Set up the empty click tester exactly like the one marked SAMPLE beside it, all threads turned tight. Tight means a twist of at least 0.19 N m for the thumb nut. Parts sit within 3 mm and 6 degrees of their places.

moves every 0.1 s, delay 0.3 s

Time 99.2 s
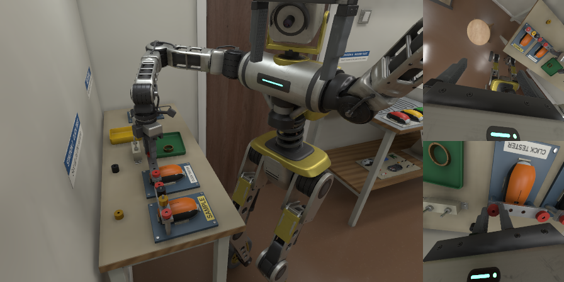C531 R448619427500600500549500413023e448549497 L526523341500600500436500577110e592497347

R501499501500559500500
R501499500500560500500
R501499500500560500500
R500499500500555500500
R500499500499535500500e501498502
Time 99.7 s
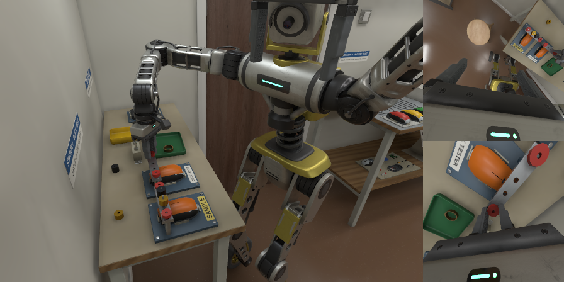C531 R448619427500600500443500418023e448549497 L526522341500600500437500577110e592496346

Le500500500
R500499500500502500500
hold
R500499500500499500511
R500499500500491500500
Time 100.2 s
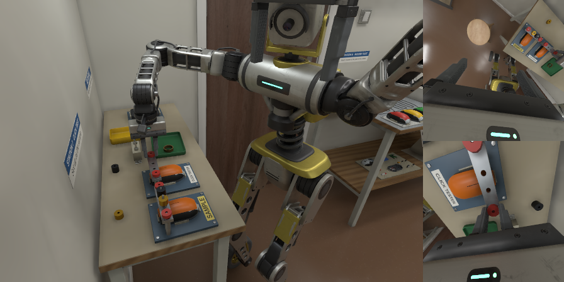C531 R448619427500600500405500469023e448548497 L526522341500600500437500577110e592496346

R500499500500480500500
R500500500500464500500
R500501500500449500500
R500501500500442500500
R500500500500441500500
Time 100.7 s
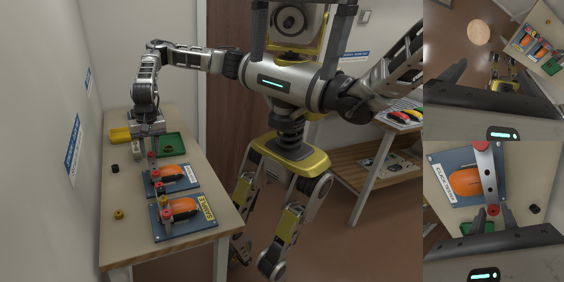C531 R448618427500600500414500449034e448549497 L526522341500600500437500577110e592496346

R500499500500441500500
R500500501500440500500e500499499
R500500501500440500500
R500500500500441501500
R500501500500441500500
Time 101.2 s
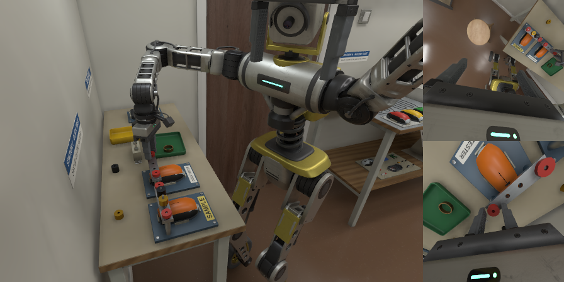C531 R448618427500600500504500400034e448550498 L526522341500600500437500577110e592496346

R500500500500440500500e500499498
R500499500500440500500
R500499499500441500500
R500500500500441500500e500500499
R500500500500440500500
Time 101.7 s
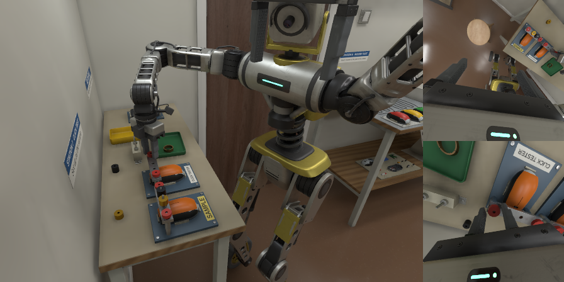C531 R448619427500600500592500460034e448550497 L526522341500600500437500577110e592496346

R500500500500440500500
R500501500500441500500e500499500
R500500500500441500500
R500500500500441500500
R500500500500441500500
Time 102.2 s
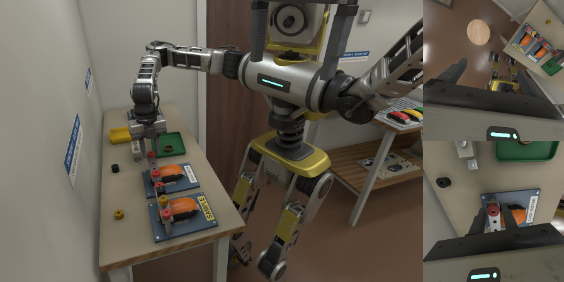C531 R448619427500600500577500564034e448550497 L526522341500600500437500577110e592496346

R500500500500440500500e500499499
R500500500500440500500
R500500500500441500500
R500500500500441500500e500499499
R500500500500444500500
